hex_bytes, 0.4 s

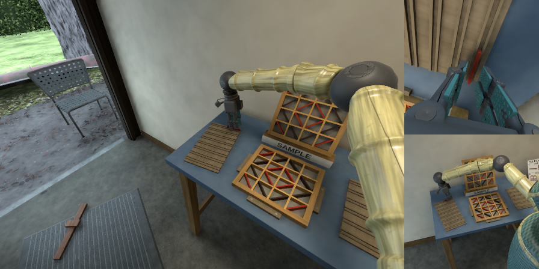R 148 558 748, 18 98 -9, 46 0 89, 26. Base. Camera 608, -3 64 77, 100 4 0

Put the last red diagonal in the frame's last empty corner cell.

8148058687FB7FD7E5C48800800800
